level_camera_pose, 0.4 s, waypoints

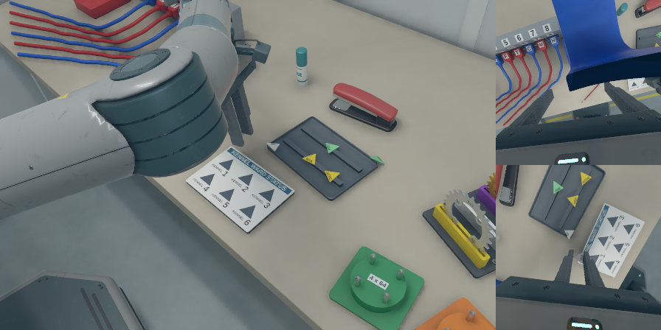R -82 617 631, 10 99 -4, -52 1 -85, 24. L -237 409 862, 0 100 0, 58 0 -81, 128. Camera 670, -8 74 66, 99 11 0
R479654408510599496448501415024 L441602466500600500558500419128

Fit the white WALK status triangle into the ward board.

R472660398507599492427500431022
